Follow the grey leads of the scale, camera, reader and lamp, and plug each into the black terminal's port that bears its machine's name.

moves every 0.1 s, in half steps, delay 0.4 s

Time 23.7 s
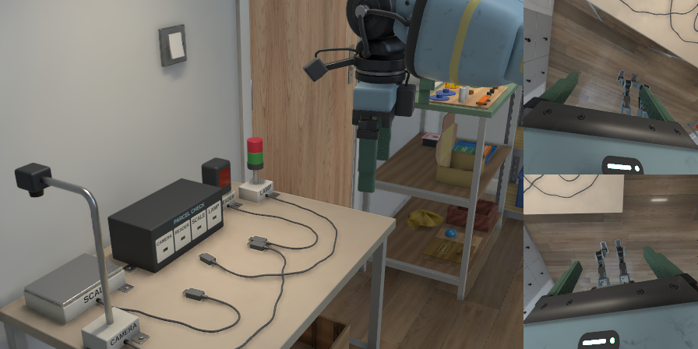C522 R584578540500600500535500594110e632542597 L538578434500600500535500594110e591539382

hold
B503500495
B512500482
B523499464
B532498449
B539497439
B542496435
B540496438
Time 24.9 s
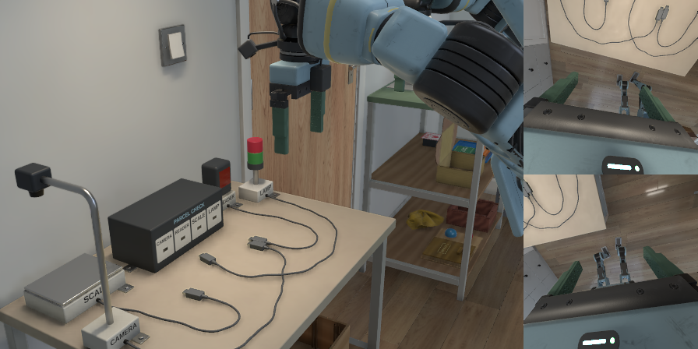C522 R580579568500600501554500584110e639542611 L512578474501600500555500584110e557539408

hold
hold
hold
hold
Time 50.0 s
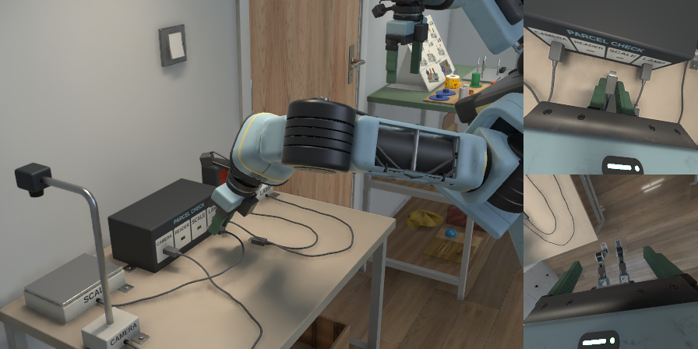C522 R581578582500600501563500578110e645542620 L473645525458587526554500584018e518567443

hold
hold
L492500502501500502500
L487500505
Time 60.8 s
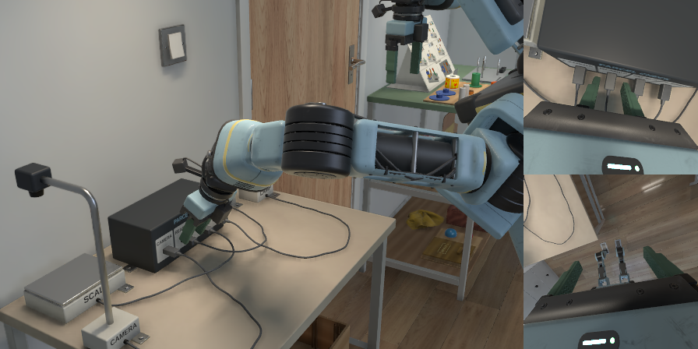C522 R581578582500600500563500578110e645542620 L461644517458586527554500584038e519568440

L530468480
L517482490e508506479
L509494495
hold
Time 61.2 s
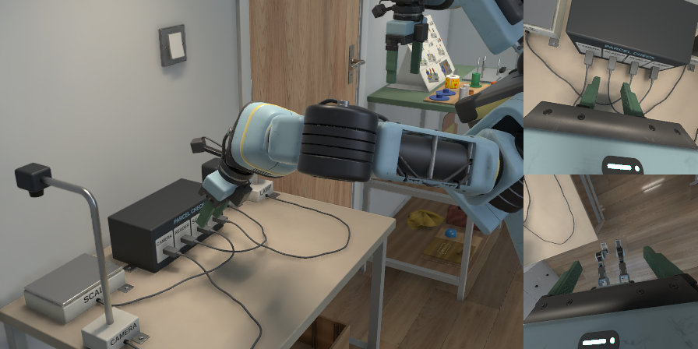C522 R581578582500600500563500578110e645542620 L472631511457586527554500584038e524565427

L500500500
hold
hold
hold
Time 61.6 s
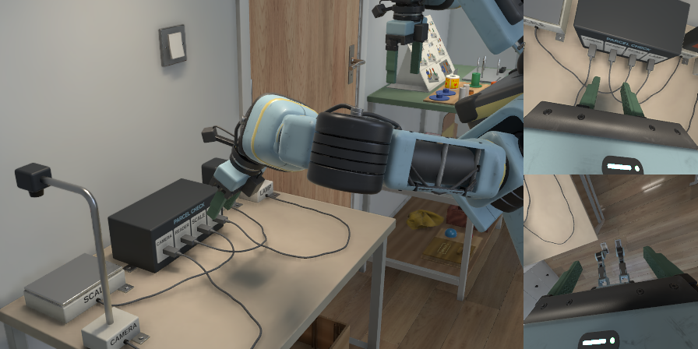C522 R581578582500600500563500578110e645542620 L477627508457586527554500584038e526565422

hold
hold
hold
hold
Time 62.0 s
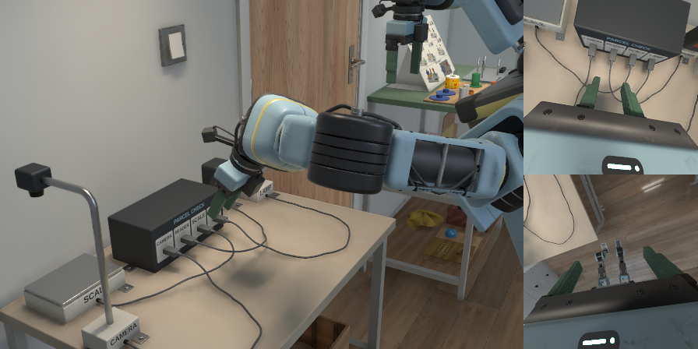C522 R581578582500600501563500578110e645542620 L477627508457586527554500584038e526565422

hold
hold
hold
hold
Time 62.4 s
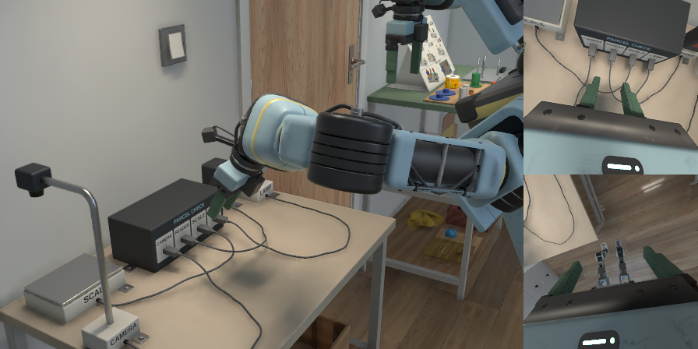C522 R581578582500600501563500578110e645542620 L477627508457586527554500584038e526565422

done
